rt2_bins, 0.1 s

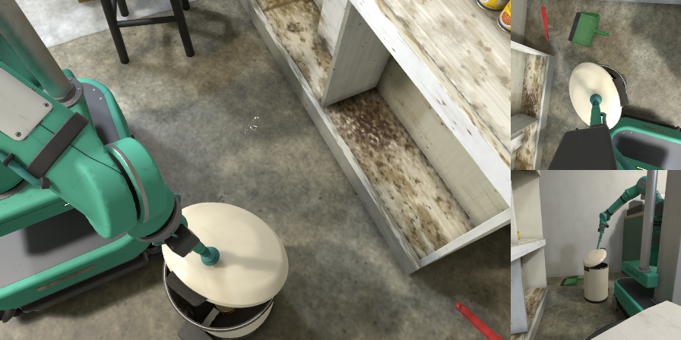R 440 332 503, 9 19 -98, 35 -93 -15, 40. Camera 613 336 1173, -39 18 -90, 41 91 0

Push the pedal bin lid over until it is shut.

0 132 120 115 128 128 128 0
